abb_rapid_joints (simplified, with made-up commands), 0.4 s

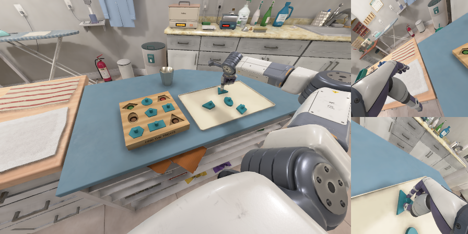R joints 120 84 -124 90 -123 73 -105, 502 -640 975, 0 0 -100, 46 -89 0, 5, tips 15 31 124, 16 59 125, 6 44 71, -9 40 63, -21 39 57. L joints 131 51 -95 104 -88 88 -127, 523 219 1253, 0 0 -100, -100 0 0, 96, tips 15 12 123, 21 -106 124, 4 -106 125, -13 -107 122, -28 -104 102. Torso joints 680. Base. Camera 117 -43 1391, 58 -37 -73, -53 -84 0
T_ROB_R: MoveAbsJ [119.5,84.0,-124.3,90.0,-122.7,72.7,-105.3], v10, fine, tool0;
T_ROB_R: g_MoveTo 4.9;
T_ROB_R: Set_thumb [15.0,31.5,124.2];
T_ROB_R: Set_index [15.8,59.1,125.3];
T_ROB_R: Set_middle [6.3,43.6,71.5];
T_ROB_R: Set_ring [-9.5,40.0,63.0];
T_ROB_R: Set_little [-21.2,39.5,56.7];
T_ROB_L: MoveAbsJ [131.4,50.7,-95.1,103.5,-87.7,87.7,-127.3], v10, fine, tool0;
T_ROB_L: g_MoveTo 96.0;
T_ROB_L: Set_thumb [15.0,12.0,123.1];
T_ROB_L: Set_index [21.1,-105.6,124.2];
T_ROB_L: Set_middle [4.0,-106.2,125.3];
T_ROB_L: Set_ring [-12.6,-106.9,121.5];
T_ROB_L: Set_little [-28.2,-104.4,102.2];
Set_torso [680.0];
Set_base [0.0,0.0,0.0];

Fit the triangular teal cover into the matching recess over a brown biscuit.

T_ROB_R: MoveAbsJ [122.5,84.3,-120.9,92.0,-122.0,78.9,-107.5], v100, fine, tool0;
T_ROB_R: g_MoveTo 0.0;
T_ROB_R: Set_thumb [16.0,38.4,122.2];
T_ROB_R: Set_index [16.6,53.9,123.8];
T_ROB_R: Set_middle [6.3,43.8,66.6];
T_ROB_R: Set_ring [-9.5,40.0,59.5];
T_ROB_R: Set_little [-20.7,40.6,53.7];
T_ROB_L: MoveAbsJ [131.4,50.9,-95.1,103.6,-87.7,87.7,-127.3], v10, fine, tool0;
